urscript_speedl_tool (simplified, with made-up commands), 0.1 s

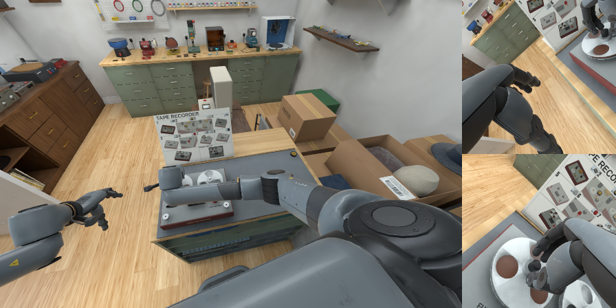R -251 634 380, 0 100 0, -29 0 96, 29, tips 17 24 124, 26 70 125, 6 69 125, -13 40 67. L -444 565 221, 0 100 0, 14 0 -99, 96, tips 17 13 122, 29 -106 123, 6 -107 125, -18 -107 121. Base. Head -19 49. Camera 753, 0 75 66, 100 0 0

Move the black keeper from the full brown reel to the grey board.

right: speedl(in_tool([0.004, 0.002, 0.002, 0.00, 0.00, 0.00]), a=5)
right: rq_move(178)
right: set_thumb([0.000, 0.000, 0.000])
right: set_index([0.000, 0.000, 0.000])
right: set_middle([0.000, 0.000, 0.000])
right: set_ring([0.000, 0.000, 0.000])
left: speedl(in_tool([0.000, 0.000, 0.000, 0.00, 0.00, 0.00]), a=5)
left: rq_move(0)
left: set_thumb([0.000, 0.000, 0.000])
left: set_index([0.000, 0.000, 0.000])
left: set_middle([0.000, 0.000, 0.000])
left: set_ring([0.000, 0.000, 0.000])
set_base([0.000, 0.000, 0.00])
set_head([0.00, 0.00])
